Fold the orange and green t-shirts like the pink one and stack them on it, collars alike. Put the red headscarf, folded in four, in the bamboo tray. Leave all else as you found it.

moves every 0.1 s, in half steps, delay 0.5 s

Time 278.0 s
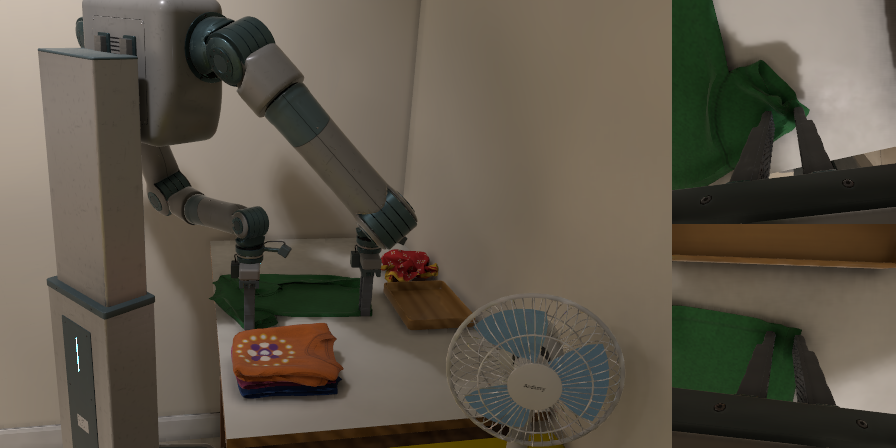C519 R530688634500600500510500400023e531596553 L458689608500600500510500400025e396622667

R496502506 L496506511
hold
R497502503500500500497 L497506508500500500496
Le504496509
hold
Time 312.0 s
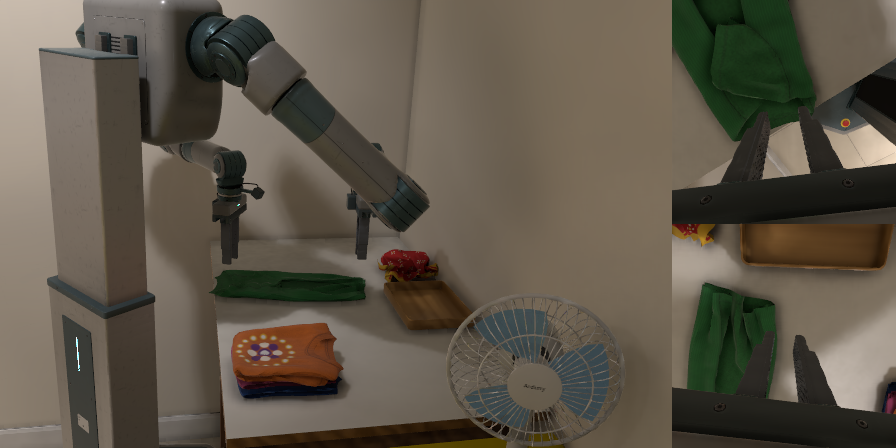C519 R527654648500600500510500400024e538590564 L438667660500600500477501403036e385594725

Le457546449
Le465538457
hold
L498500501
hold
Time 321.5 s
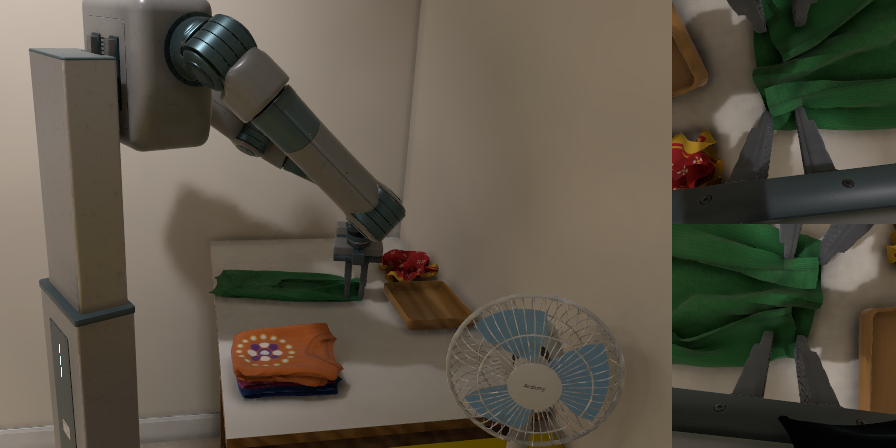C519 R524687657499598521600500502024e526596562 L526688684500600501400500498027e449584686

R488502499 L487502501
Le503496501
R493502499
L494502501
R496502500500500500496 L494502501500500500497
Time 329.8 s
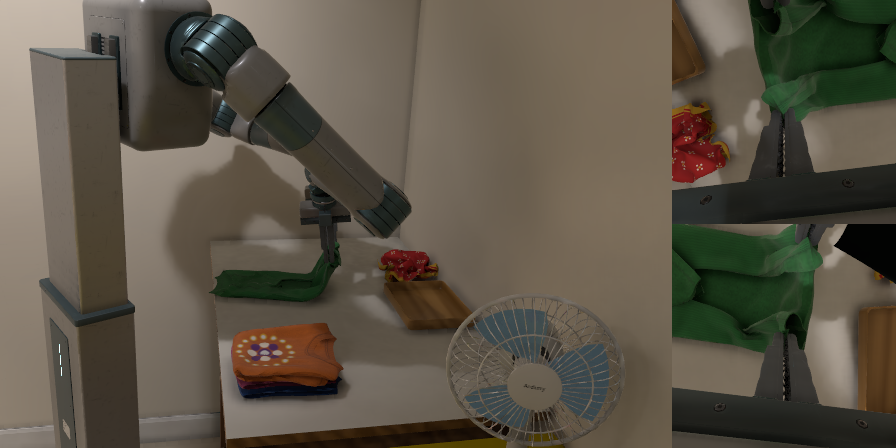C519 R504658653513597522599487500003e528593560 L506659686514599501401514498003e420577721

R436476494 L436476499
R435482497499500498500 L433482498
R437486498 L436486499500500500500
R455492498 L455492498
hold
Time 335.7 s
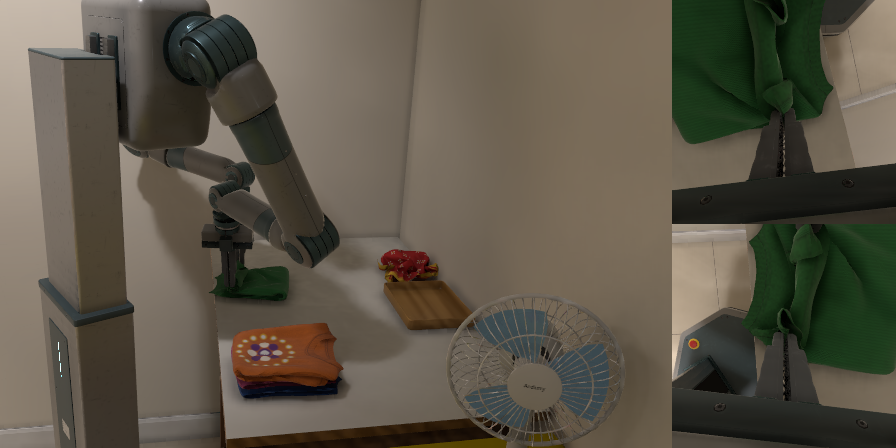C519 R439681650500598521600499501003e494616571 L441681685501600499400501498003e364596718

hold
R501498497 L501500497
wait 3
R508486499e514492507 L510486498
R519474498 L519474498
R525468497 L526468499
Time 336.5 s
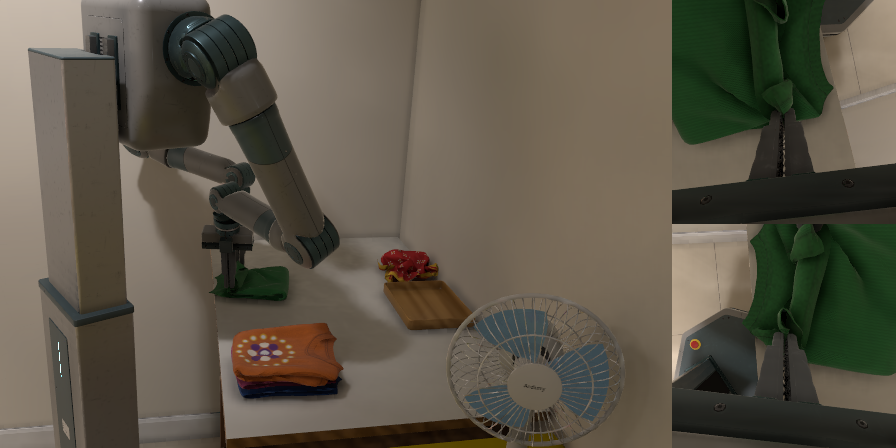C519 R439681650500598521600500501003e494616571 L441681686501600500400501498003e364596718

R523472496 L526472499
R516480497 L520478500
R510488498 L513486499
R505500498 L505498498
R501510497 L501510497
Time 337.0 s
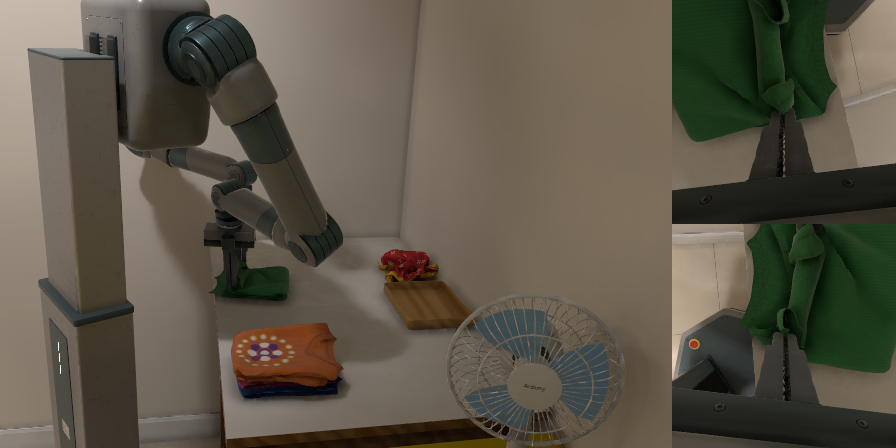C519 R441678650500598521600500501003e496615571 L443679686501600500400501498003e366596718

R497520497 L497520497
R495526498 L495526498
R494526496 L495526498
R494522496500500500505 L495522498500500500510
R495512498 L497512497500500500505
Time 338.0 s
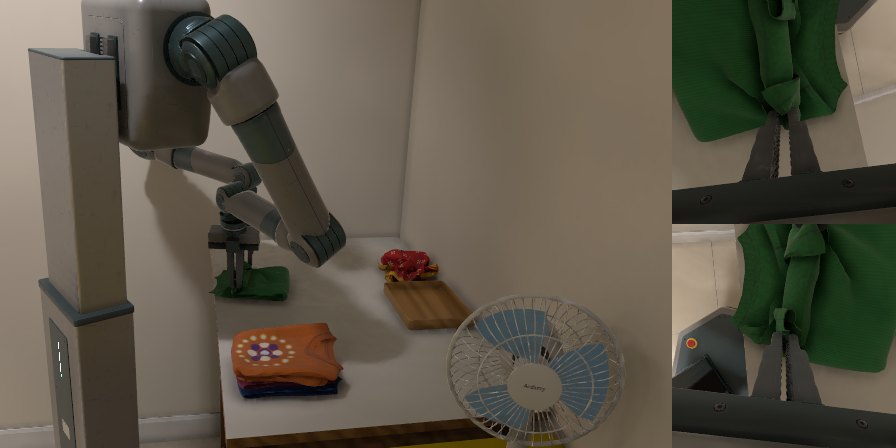C519 R443681650500598521600500501006e497615570 L446682686500600499400500498007e368597717

R495494498 L497494497
R495492498 L495492498
R494488496 L495488498
R494484496500500500503 L495482498500500500503
R493474494 L495472498
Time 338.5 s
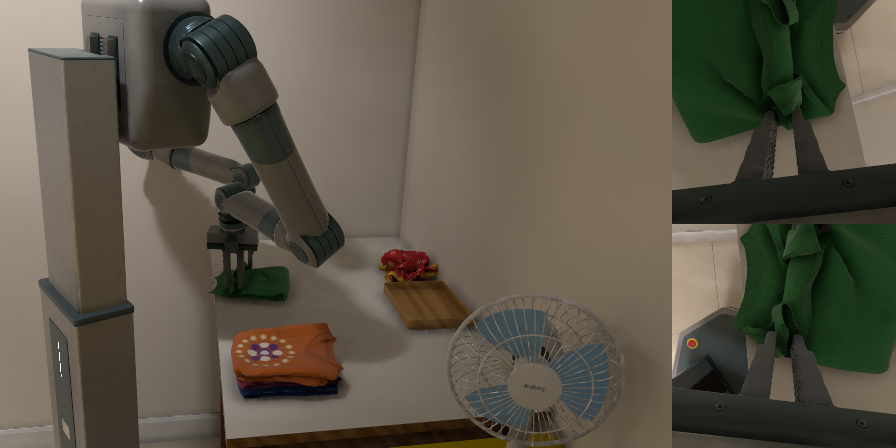C519 R442681650500598521600500501026e496615570 L445681686501600500400501498026e368597717

R493464494 L493462499
R493454494 L492452497
R492446493500500500503e510490517 L490446498500500500503
R492440493 L492440497e496486511
R492440493 L490438498
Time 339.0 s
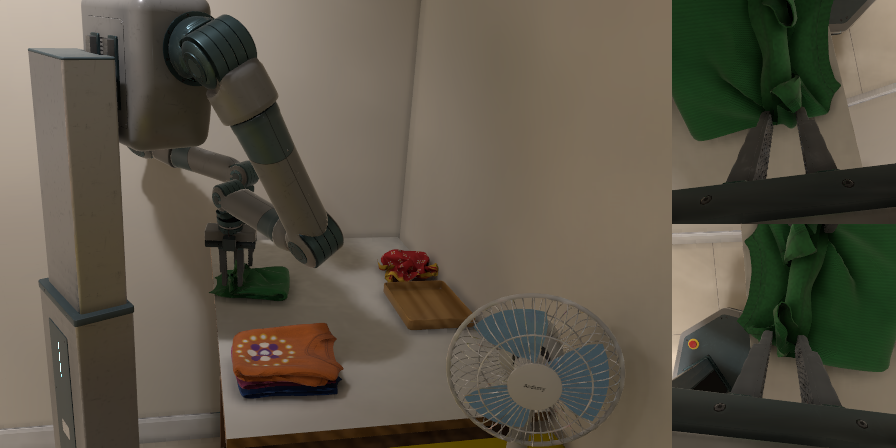C519 R441678650500598521600500501029e496615571 L444679686501600500400501498029e367596718

R495458494 L494454496
R498478495
hold
hold
hold
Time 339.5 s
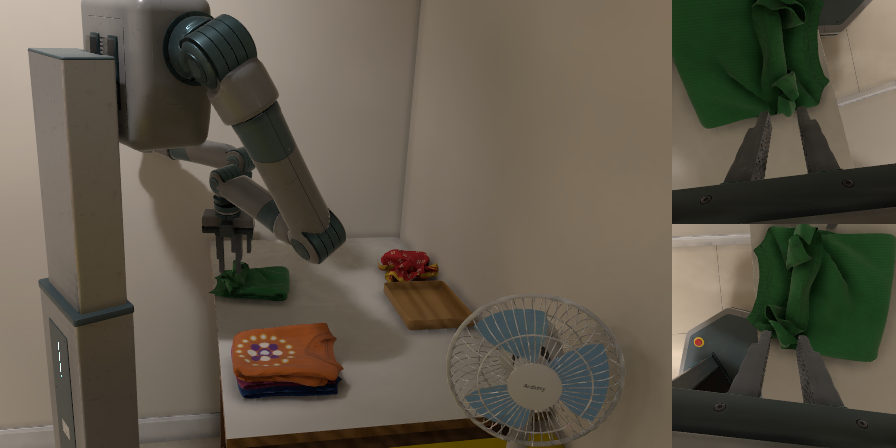C519 R440667649500598521600500501032e497614574 L442667686501600500400501498032e365592721

hold
B499500499
B492503493
B480508481
B466515467
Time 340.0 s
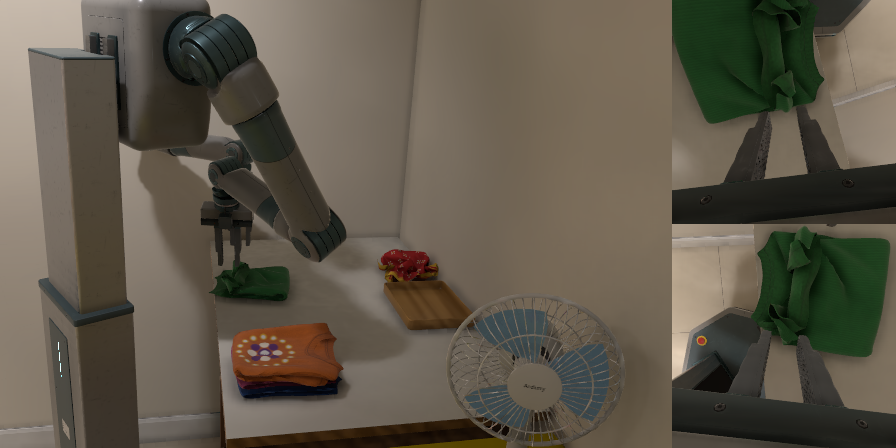C519 R439664648500598521600500501032e497614574 L442664686501600500400501498032e365591722

B455520455
B448523448
B445524446
B447523448
B454521453
B464516463
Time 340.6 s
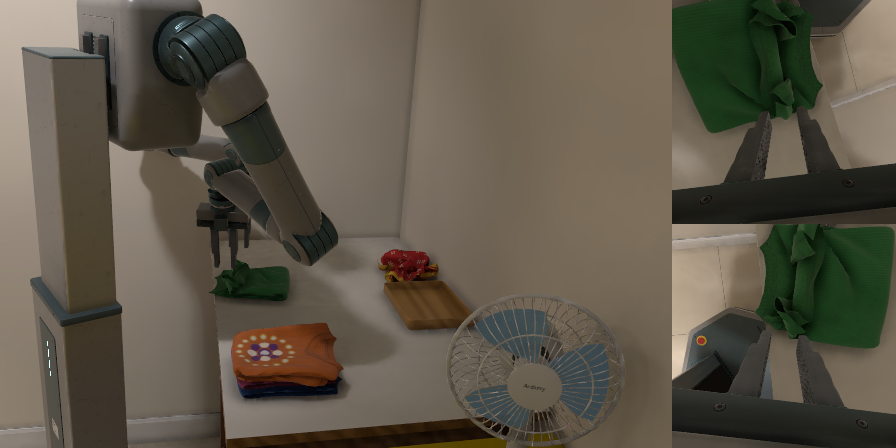C519 R434664642501598521600500495032e483614562 L439664680500600499400500505032e363591721

B476510476
hold
hold
hold
hold
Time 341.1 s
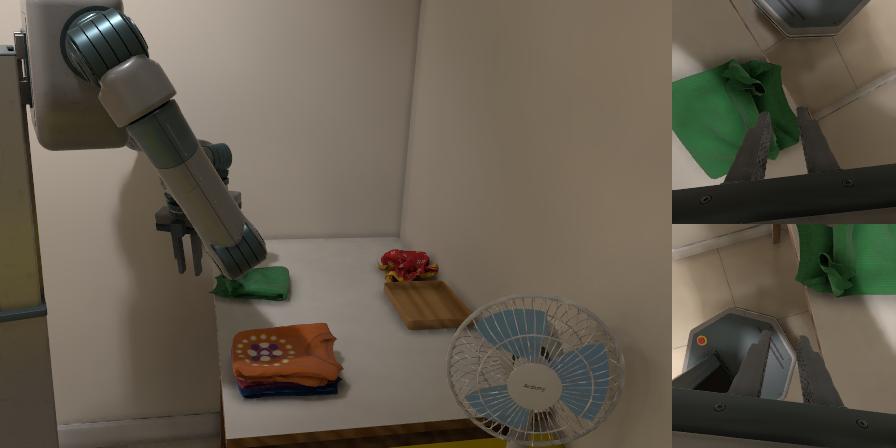C519 R415664628505598520597500477032e451613542 L426664664501600500403501523032e361591718

hold
hold
hold
hold
hold
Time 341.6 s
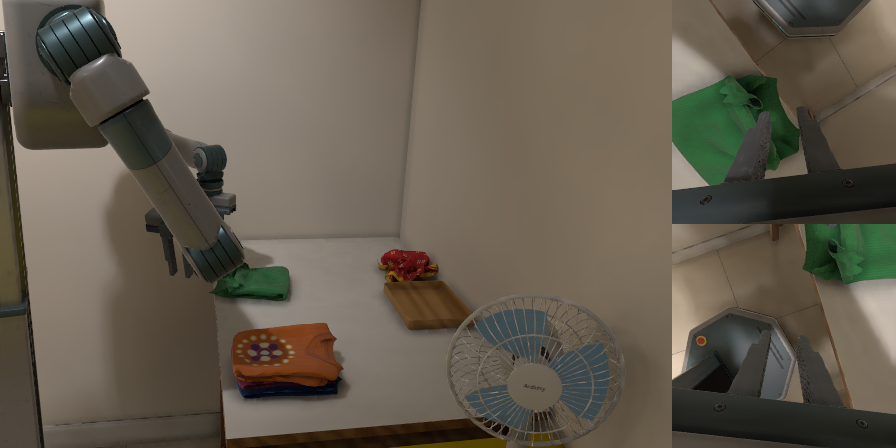C519 R413665627505598520597500474032e448613540 L426665662500600499403501526032e361591718

hold
hold
hold
R519478483498496501504 L513498505500498500500
R540458467496490500509 L527498512500494500500
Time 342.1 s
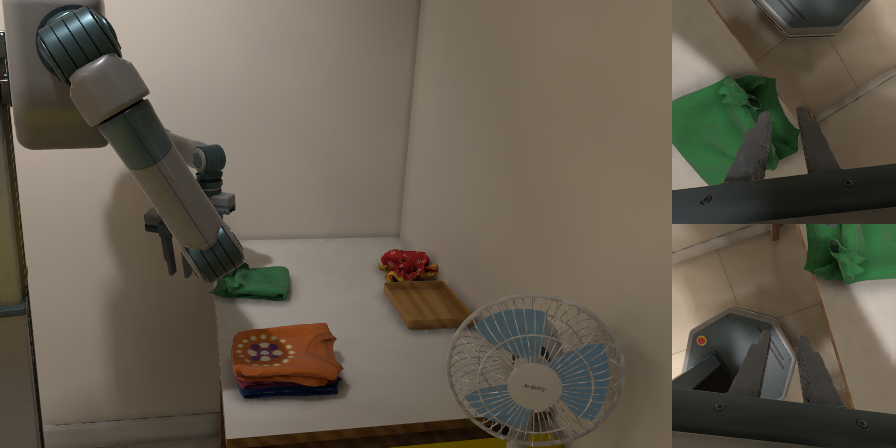C519 R412664627506598520597500474032e448614540 L424664662501600499403501526032e361591718

R561444455496486500500 L541498517500492500500
R561444450496486500505 L543498518498492501500
R561446450494486501500 L542498520498494501500
R558450449494486501505 L540496521498494501500
R558454449493486499500 L540496521500492500500
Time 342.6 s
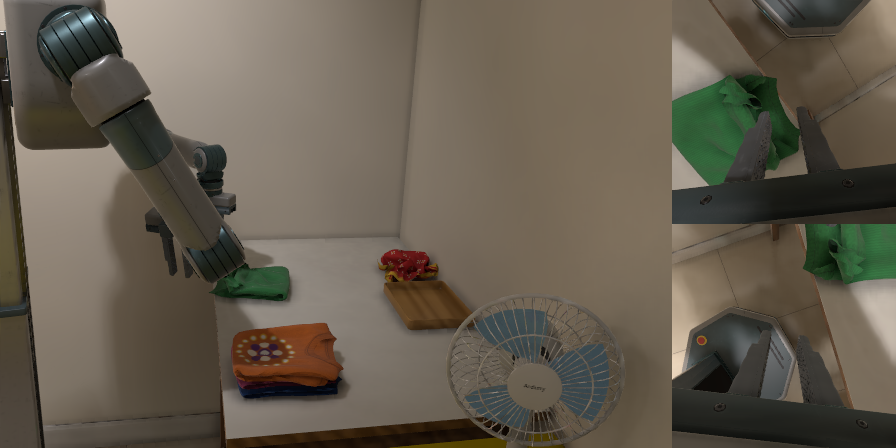C519 R414663626505598520597500475041e451612538 L426664663501600499403501525032e362591718

R558460449493486499504 L541496519499492498500
R558466449494486501500 L541498517499492498500
R559472447494486501505 L541498519500492500500
R558478445494486501500 L541498519500492500500
R558486445494488501504e541452444 L541498519500492500500
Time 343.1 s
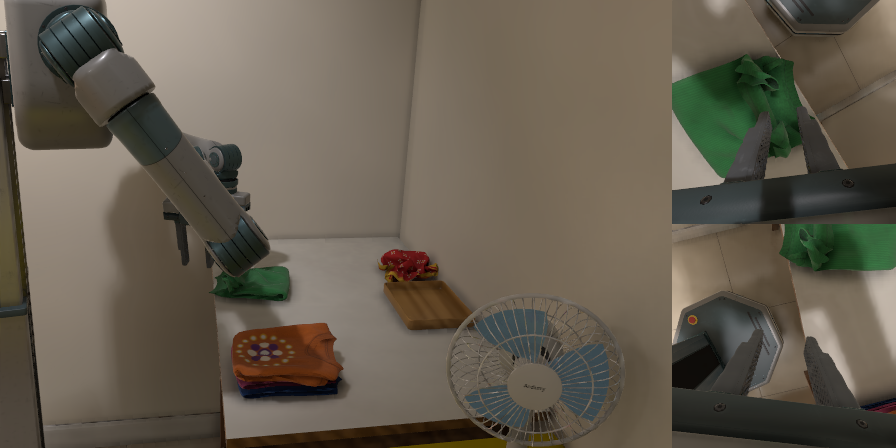C519 R426652616503599517599499485051e461605532 L434664667500600498402500521032e366590718

R556492444494488501500 L541498519499492498500
R556496444496488500504 L540496521499492498500
R556498444496488500500 L540496521500494500500
R558500443496488500505 L540498519500494500500
R558500443495488498500 L541498519500492500500
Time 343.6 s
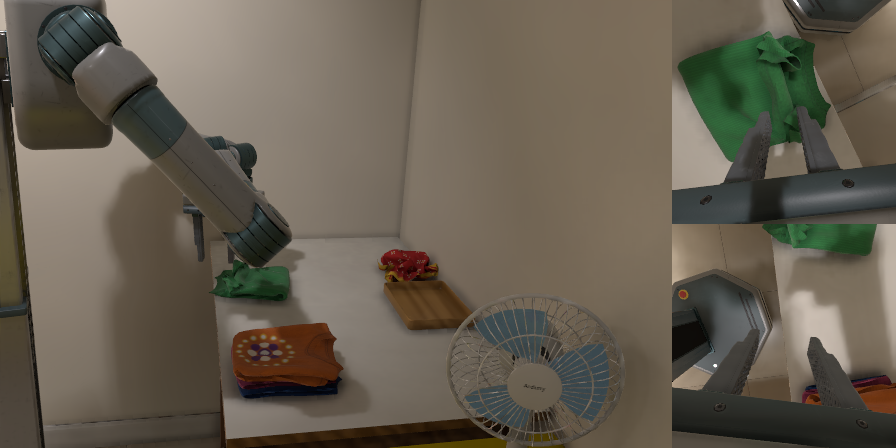C519 R439645605502599512600499496060e472596521 L444664671500600498401500514032e371590717

R557502441496488500504 L542498520500492500500
R556504439494488501500 L540498521498492501500
R556506439494488501504 L540496521497492499500
R556508439495488498500 L540496519499492498500
R553510438496488500505 L540498521499492498500
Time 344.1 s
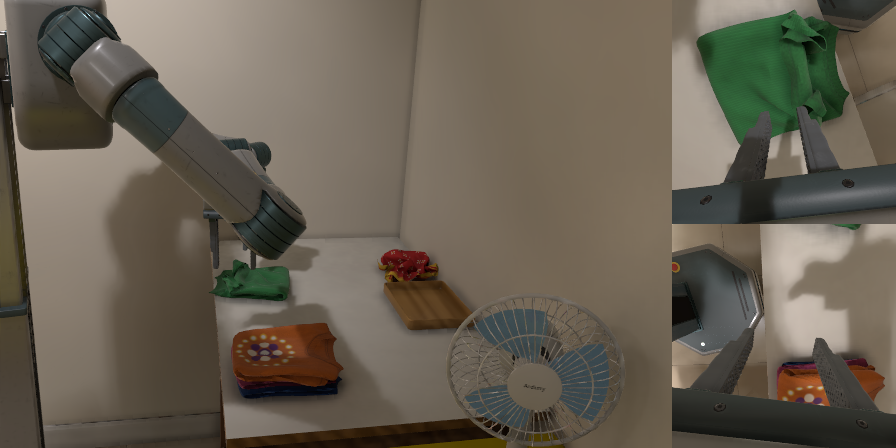C519 R454644592501600508600499506073e478585505 L454664677500600497400500508032e378589715

R555512438496488500500 L540498519500494500500
R555516438496488500504 L542498520500494500503
R554520436495488498500 L541496519500492500500
R551520439495490498500 L538498520500492500500
R536514457 L525496513
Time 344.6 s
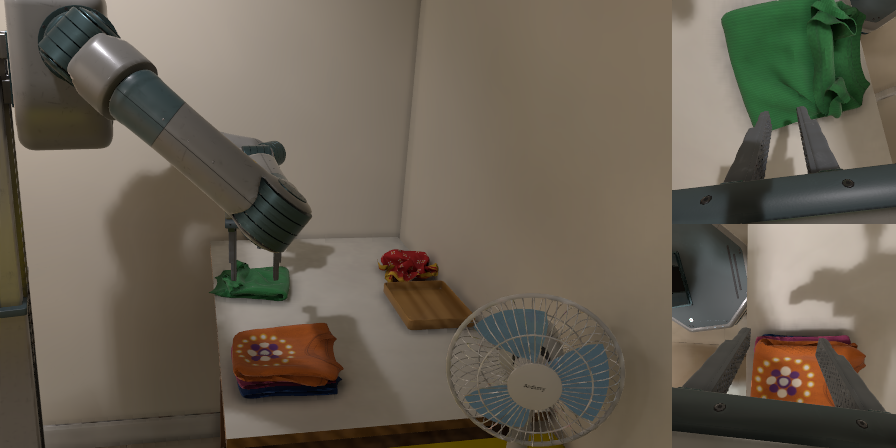C519 R466646579500600504599499515086e479576491 L463664681500600495400500502032e384588714

L512498508
R502500495500498500500
L498498501
hold
hold
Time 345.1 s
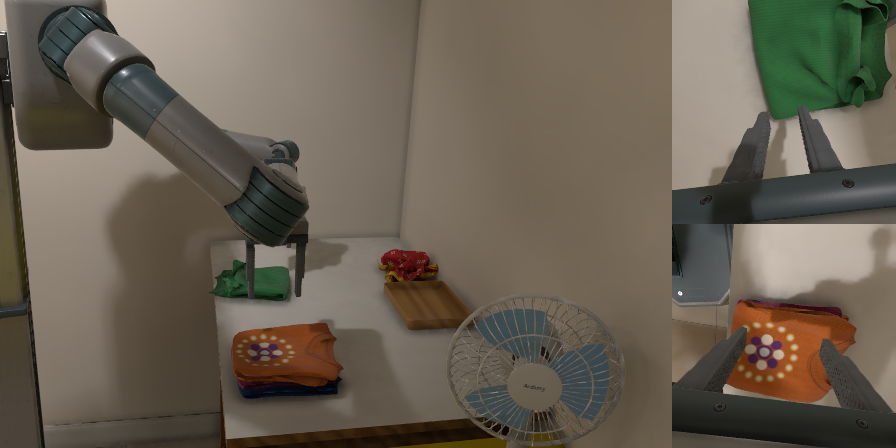C519 R478650566500600501597500524090e478570481 L472664686500600495400499497035e391587711

hold
hold
hold
R496498502 L496498502
hold
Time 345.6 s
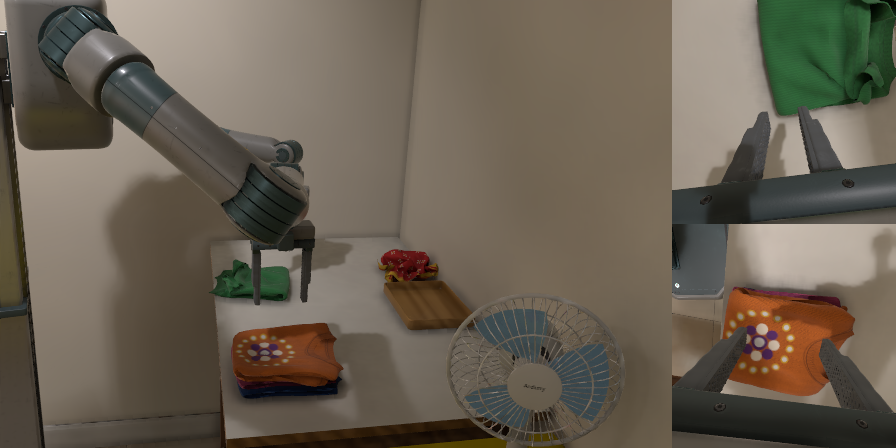C519 R480650565500600500597500525090e478570480 L473664686500600495400500496035e391587711

L496498502
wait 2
R497518497
R498536496
R498550495
R498552496
R498550496
R499548498
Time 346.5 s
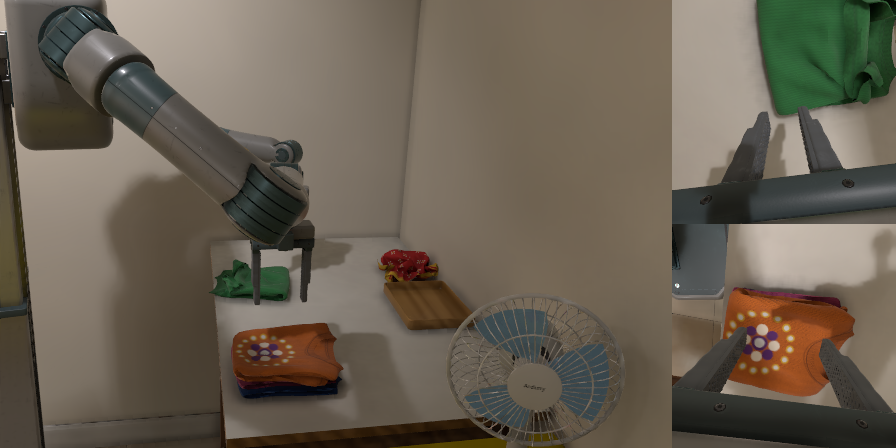C519 R480650565500600500597500525090e478570480 L473664686500600495400500496035e391587711

R497548499
R498550501
R498550501e496518515
R497548499
R497540499
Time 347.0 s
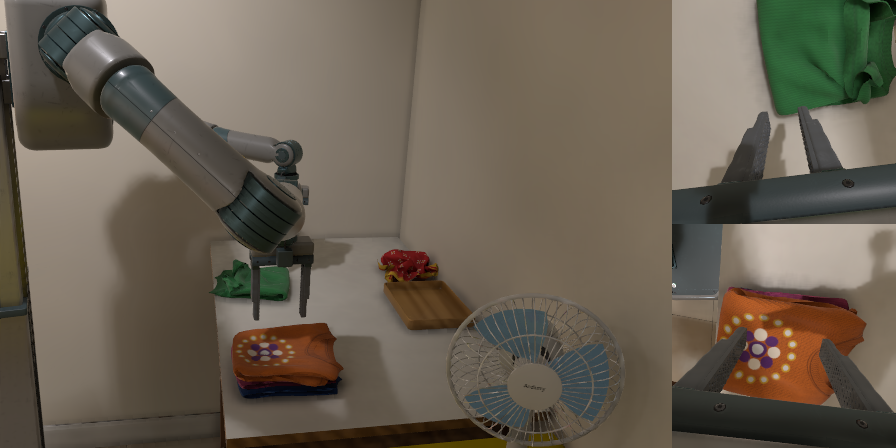C519 R480661564500600500597500525090e475575481 L473664686500600495400500496035e391587711

R497526499
R499500498
R499474498
R499446494
R500432491
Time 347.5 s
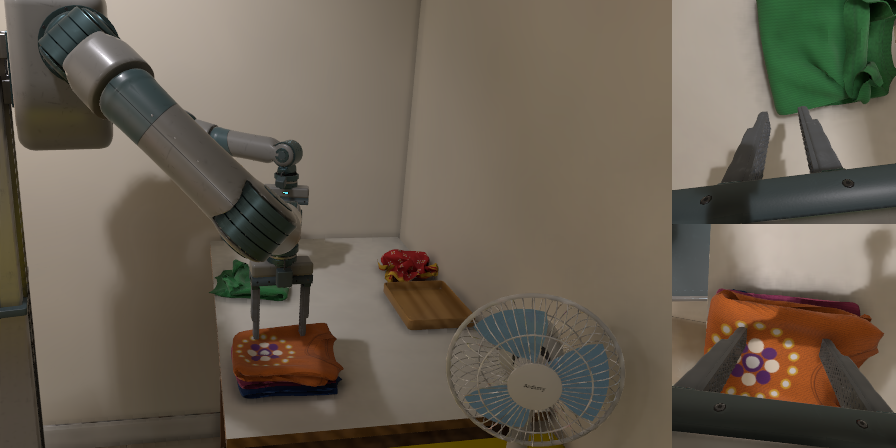C519 R480671564500600500597500525090e474578483 L473664687500600495400500496035e391587711

R502432486
R502446479
R503466463
R506484447
R506494436
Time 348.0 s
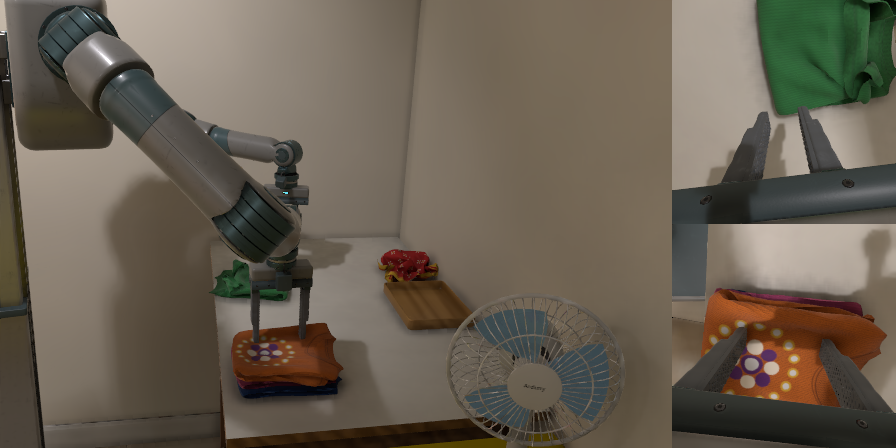C519 R480669563500600501597500525090e474576481 L473664687500600495400500496035e391587711

R506500436
R503514454
R500530476
R499552494
R497566499
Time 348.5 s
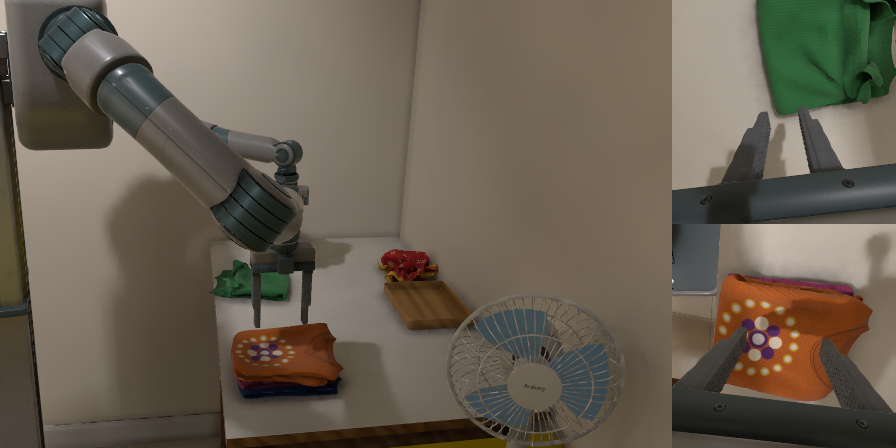C519 R481660558500600500597500525090e474571475 L473664687500600495400500496035e391587711

R498564501
R497550499
R498514496
R498480496
R499448494
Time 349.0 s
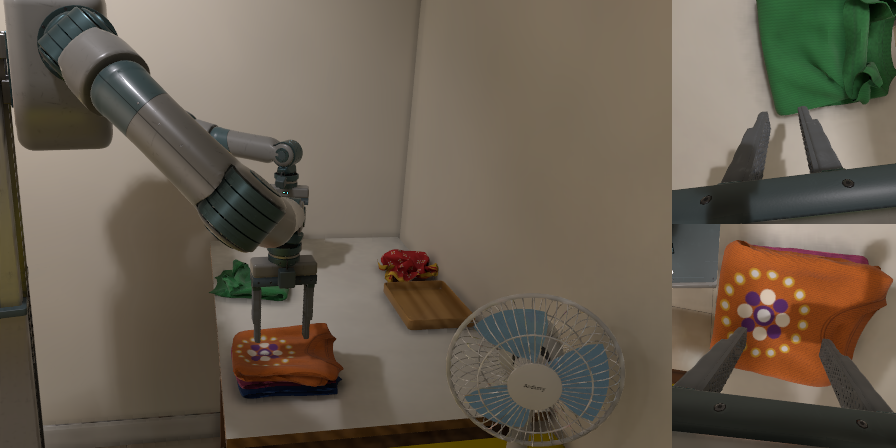C519 R482667549500600500597500525090e470571470 L473664686500600495400500496035e391587711

R499432492e512460483
R499432487e510462482
R498444486e505466482
R501466469
R504484452
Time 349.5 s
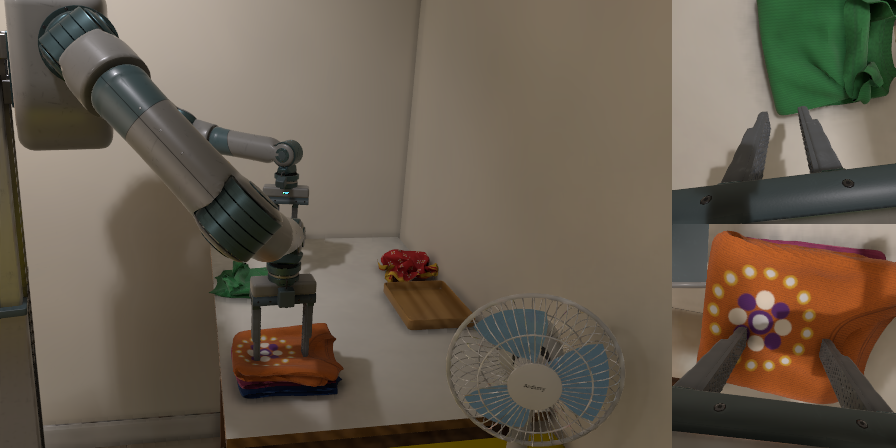C519 R482672548500600500597500525090e469572470 L473664686500600495400500496035e391587711

R507496438
R506500440
R503512459
R501530478
R499552494
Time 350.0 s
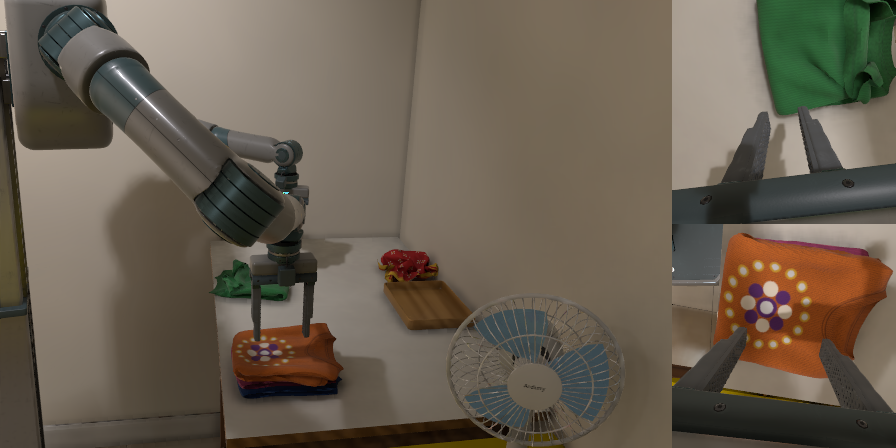C519 R482661544500600500597500525090e469564464 L473664687500600495400500496035e391586711

R499566498
R498564501
R497550499
R496524502
R497498503
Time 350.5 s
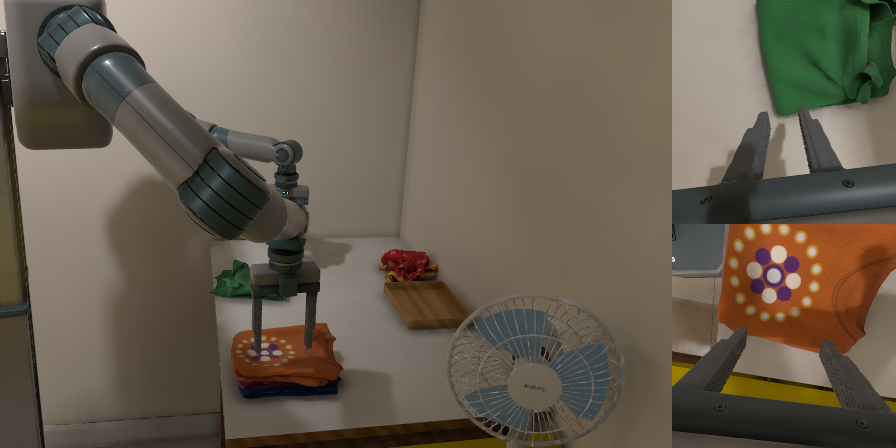C519 R484663535500600501597500525090e466561459 L473664686500600495400500496035e391586711

R497474508
R499456512
R497436517
R498418519
R494400520
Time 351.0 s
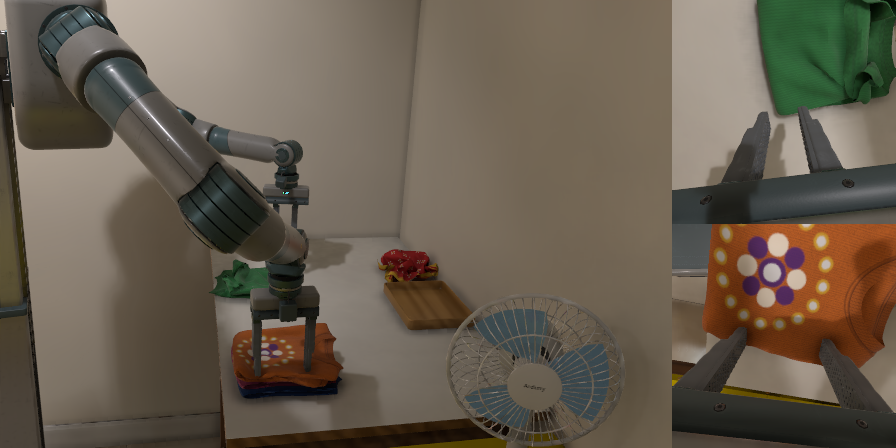C519 R484675535500600500597500525090e465567462 L473664686500600495400500496035e391586711

R494392520
R496418515
hold
hold
hold
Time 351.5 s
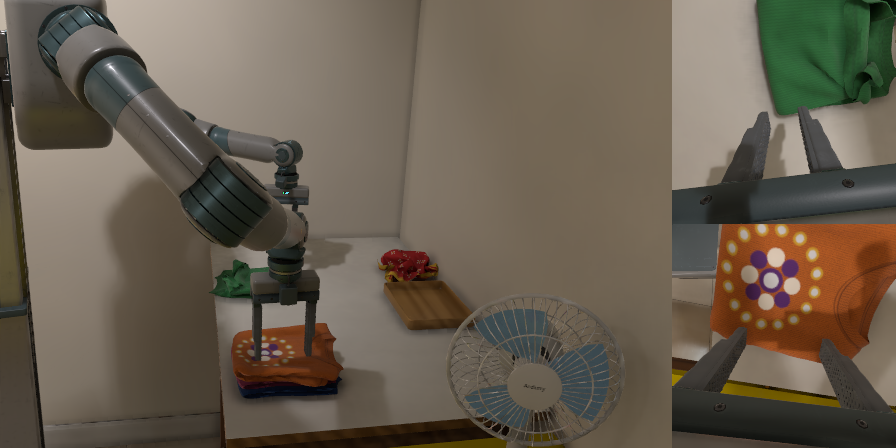C519 R484663538500600501597500525090e467562460 L473664686500600495400500496035e391586711

hold
R494498525e517508523
R489498549
R488498569
R488498571
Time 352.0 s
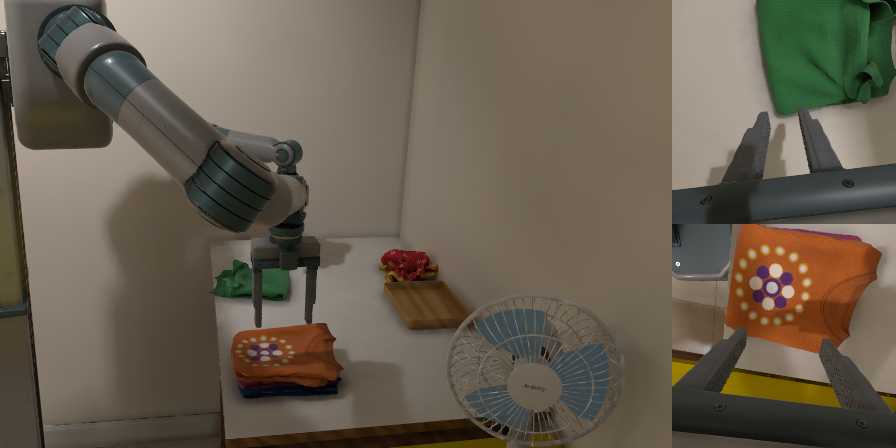C519 R483650540500600500597500525090e468558459 L473664686500600495400500496035e391586711

R488498571
R486498570
R486498570
R487498568
R491498548
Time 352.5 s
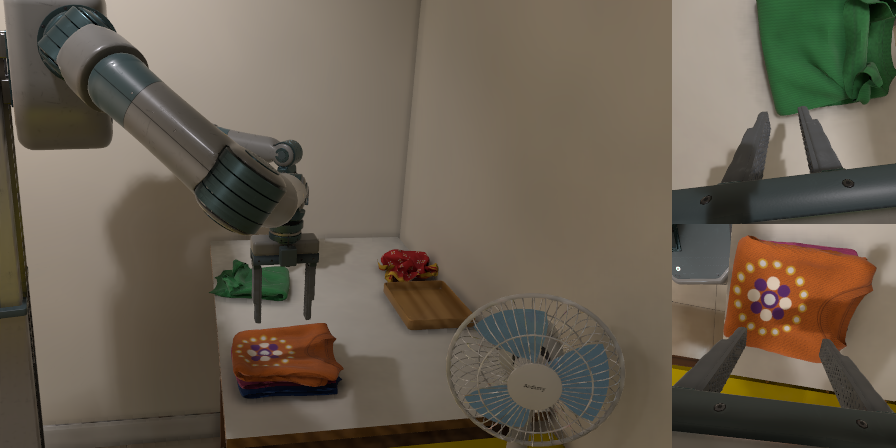C519 R482650546500600500597500525090e471561465 L473664686500600495400500496035e391587711

hold
hold
hold
hold
hold
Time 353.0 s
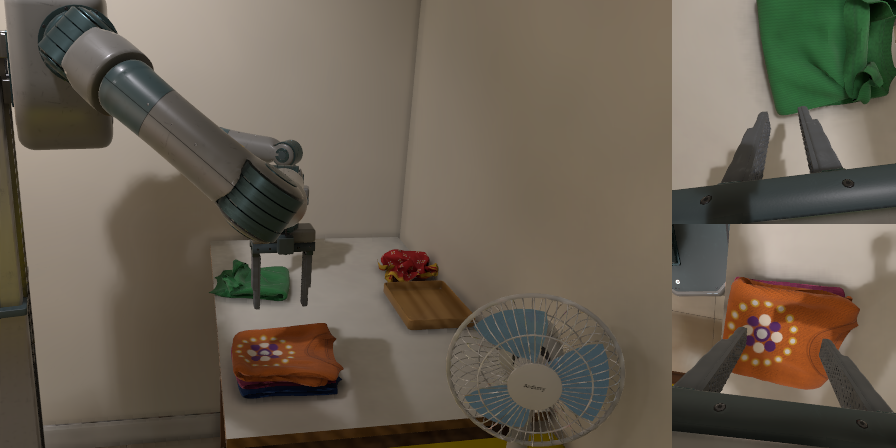C519 R480650563500600500597500525090e478569480 L473664686500600495400500496035e391586711

R497498528500502500496 L498502501
R497498556500504500491 L498504501
R496498579500506500500
R496498583500506500496 L498504501
R495498581502506499500 L497504499
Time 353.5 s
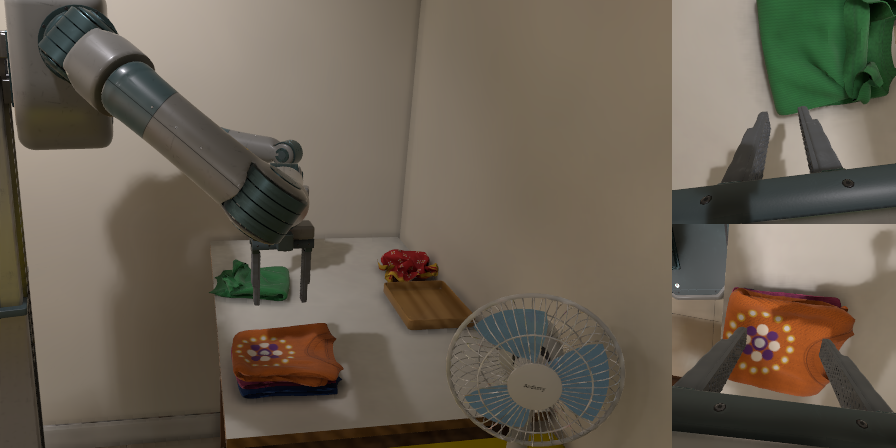C519 R479650565500600500597500525090e478570480 L473664686500600495400500496035e391587711

R494498579502504499496 L497506499
R495500577502504499500 L497506499
R495500577502506499495 L497504499
R495500577 L497504499
R495500577502506499496e510512575 L497504499
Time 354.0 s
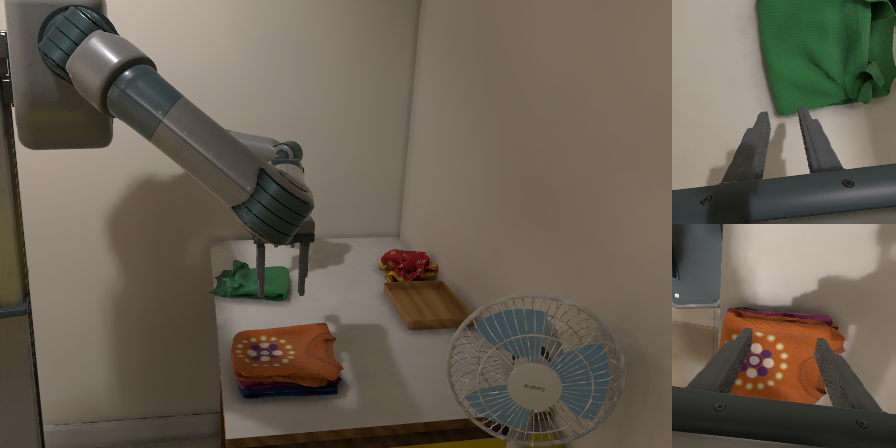C519 R479650578500600500598500522077e481575494 L473665687500600495400500496035e391587711

R495500577502506499500e508510575 L497506499
R493502576503506501496e505510574 L499504498499498498497
R494502573 L499504498499498498497
R494502573502504499495 L499504498
R494504573502504499500 L497504499500500500500
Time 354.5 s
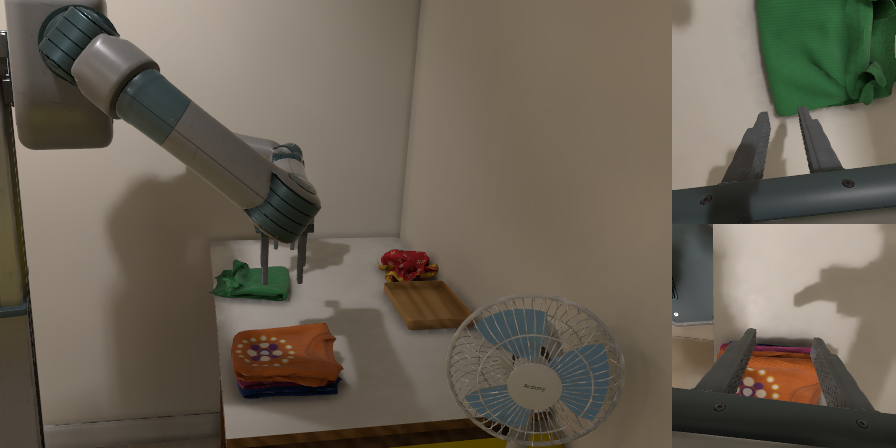C519 R479651595500600501598500518064e483579511 L473666687500600495400500496035e391587710

R494508573502506499496 L499504498
R494514573502506499500 L499504498
R493520571504506498495 L499504498
R493526571 L497504499
R494532569502504499496 L497504499
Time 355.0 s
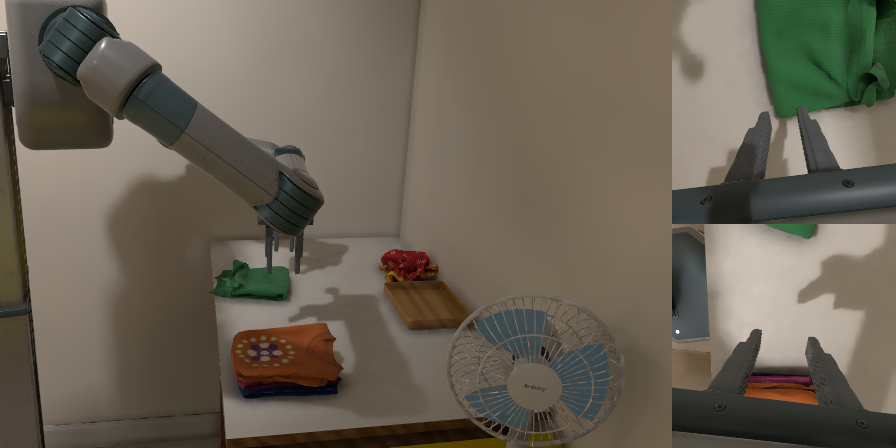C519 R478652611499600502599500514055e484582527 L473668687501600495400500496032e390588710

R494536569502504499500 L499504498
R494542569502506499495 L499504498
R493544567504506498500 L499504498
R493546567504506500496 L499504498
R494548564 L499504498
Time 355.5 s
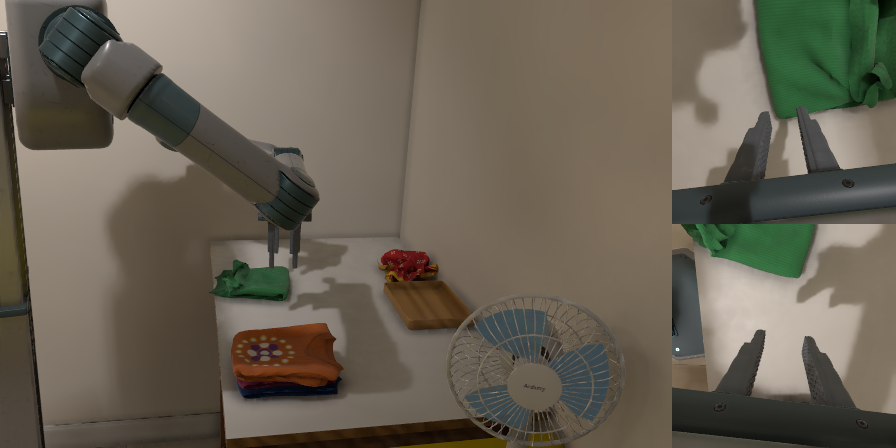C519 R476656628500600503599500510042e480585542 L473669687500600495400500496032e391589710

R495548562502504499500 L499504498
R495534542502504499500
hold
hold
hold
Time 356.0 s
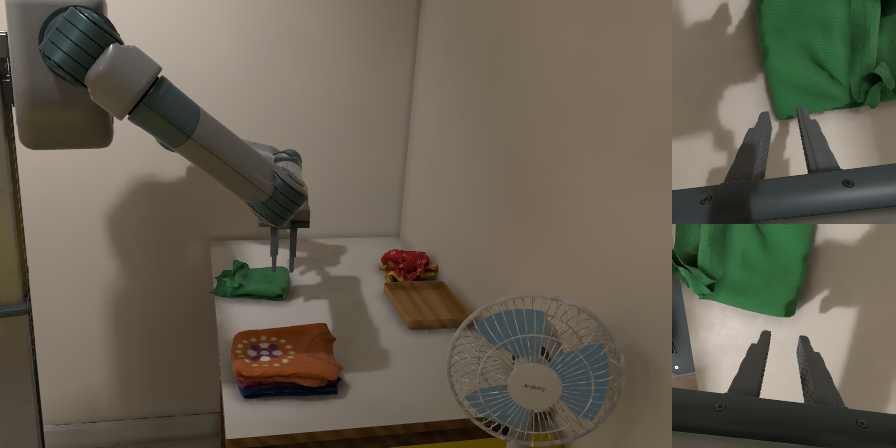C519 R475666643499600504600500506033e474588557 L473671687500600495400500496032e391589709

hold
hold
L497498499
hold
hold
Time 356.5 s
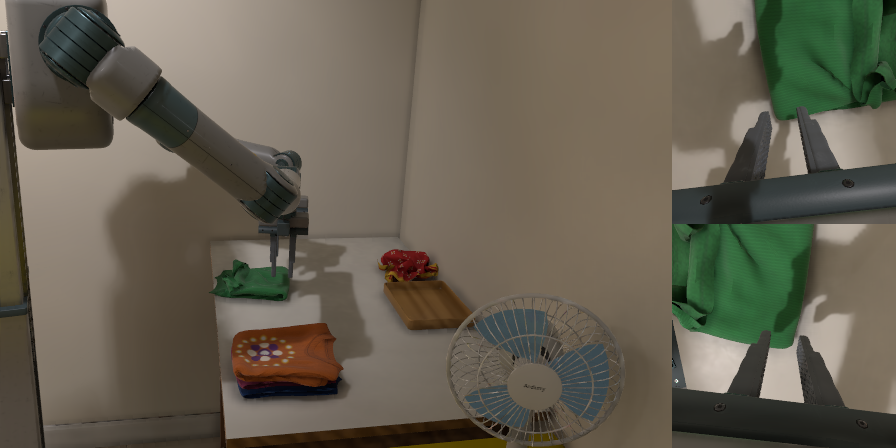C519 R475672650499600505600500504033e470589562 L473672687500600495400500496032e391589709

hold
R503512497 L501512497
R505526498 L505526498
R507536497 L505536498
R505536498 L506536499
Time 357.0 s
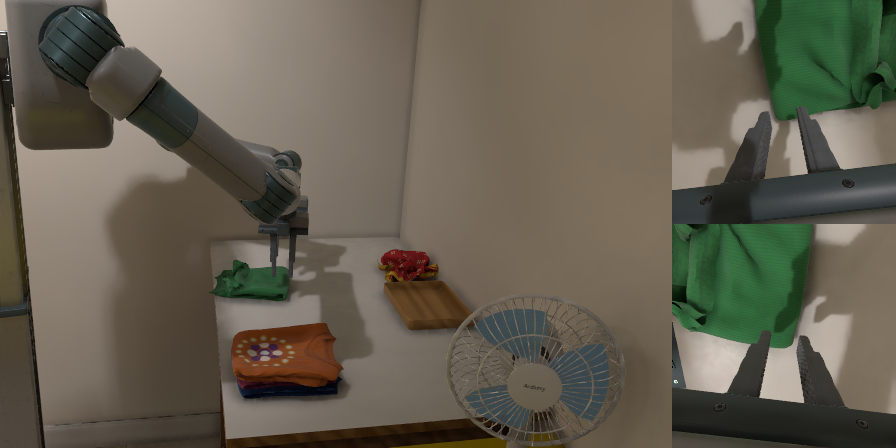C519 R475672650499600505600500504033e470589562 L473672687500600495400500496032e391589709

R503534497 L504534498
R501532497 L501532497
R501530497 L499530498
R501528497 L499528498
R499526498 L499526498
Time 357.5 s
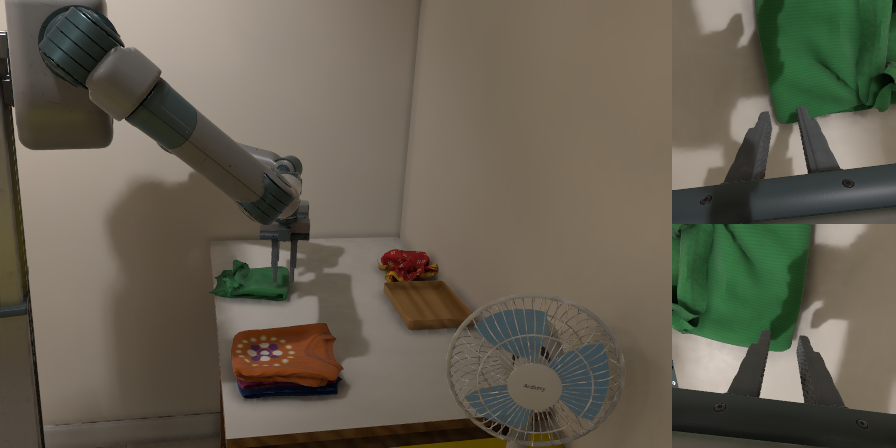C519 R476676650499600505600501504033e469590563 L474676687500600494400500496032e392590707

R499524498 L499524498
R498520496 L499520498
R498516496 L499514498
hold
hold
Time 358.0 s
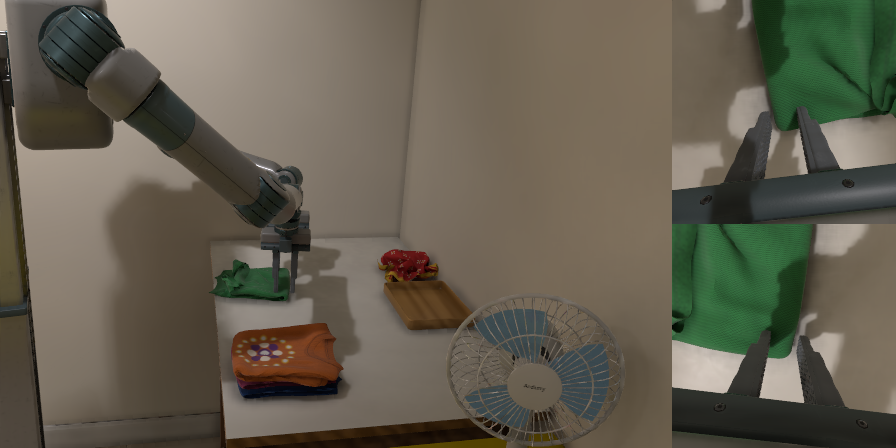C519 R476684650499600505600500504033e466593565 L474684687500600494400500496032e393593703

hold
L499502498
hold
R497502497 L497502497
R495502498499500498497 L495502498500500500497
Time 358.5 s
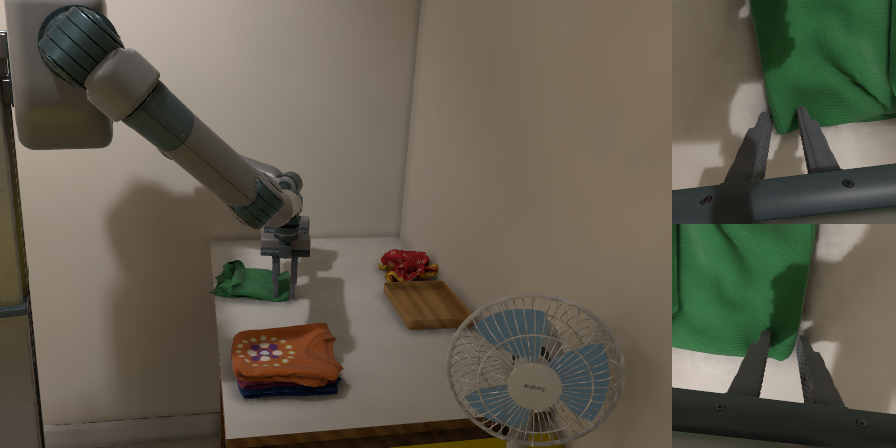C519 R476687650499600506600500504033e465594566 L474687687500600495400500496032e394594702

R492502497 L493502499500500500496
R494502496499500498495 L493500499500500500496
R492502497 L493502499
R494502496500500500496 L493502499502500499496
R492502497e502496504 L490502498
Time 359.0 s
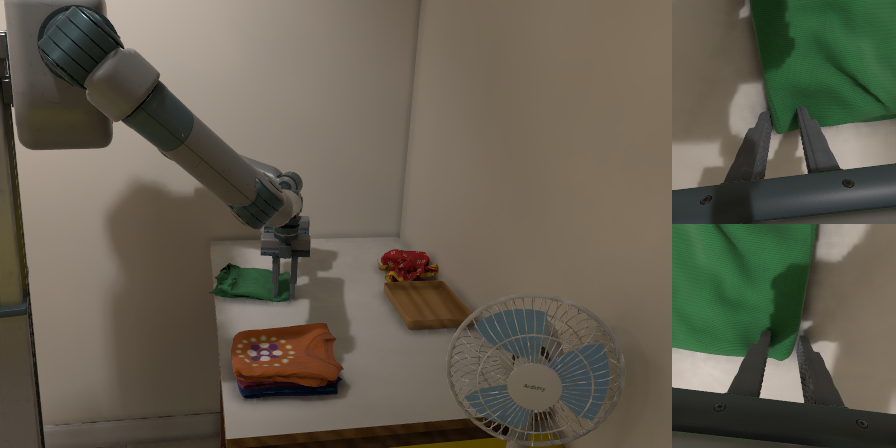C519 R476687650499600505600501504030e464594566 L474687687500600495400500496029e394594702

R494502496500500500495 L490500498500500500495
R494502496 L490502498
R494502496500500500495 L491502500500500500495
R492502497 L490502498
R492502497
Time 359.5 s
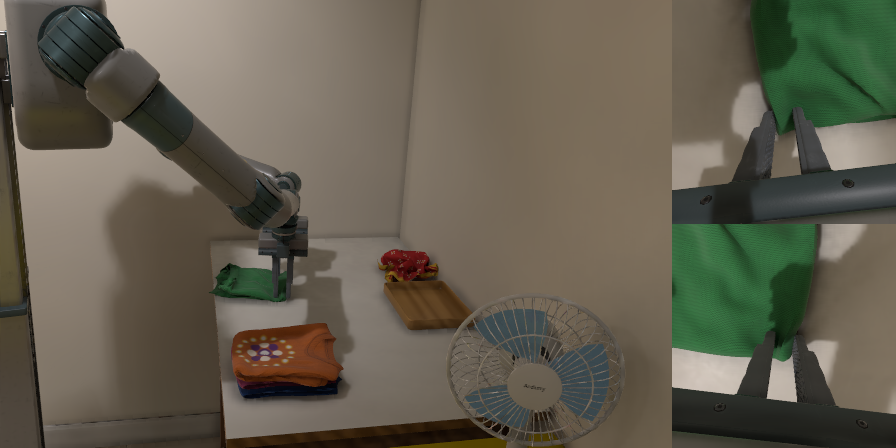C519 R475687650500600505600500504022e464594566 L473687687500600495400500496022e393594703

hold
hold
R496502495500500500497 L495502498500500500496
R498502496500500500496 L495502498500500500504
L497500497500500500508
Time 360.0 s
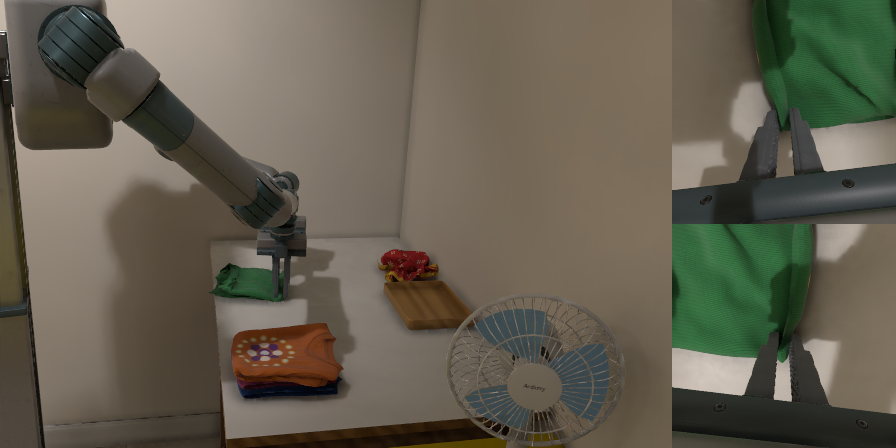C519 R474687650500600505600500504014e465594566 L472687687500600495400500496014e391594703

R498502496
R498502496500500500494 L497502499500500500490
R498502496500500500494
hold
hold
